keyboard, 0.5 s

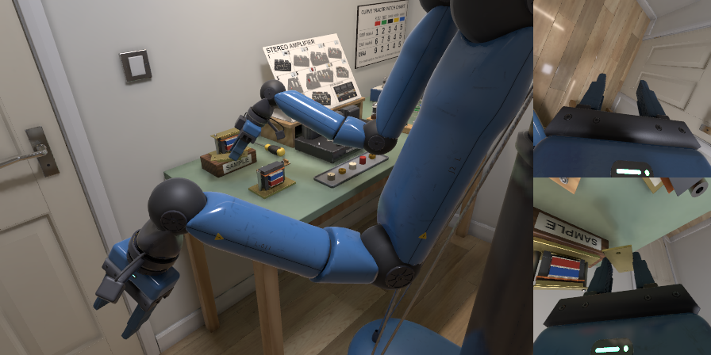R -132 431 998, -59 81 2, 2 4 -100, 37. L -263 421 377, -57 82 -4, -73 -49 47, 54. Base. Camera 538, -4 47 88, 100 7 0

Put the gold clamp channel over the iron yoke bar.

R> d91 r13 s29 k2 q28 x36
